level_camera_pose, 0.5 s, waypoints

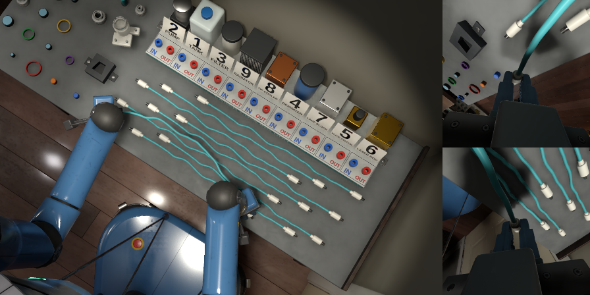R 65 1406 63, 29 95 -11, 87 -21 45, 14. L -330 1405 336, -27 92 30, 4 32 -95, 14. Base. Camera 1497, 0 99 17, 100 0 0
R516851266529595489587479545014 L417851334473592530504532405014 B500500500

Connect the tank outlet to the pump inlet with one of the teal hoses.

R513826280516596524598483503000 L424826339502593536558529424000
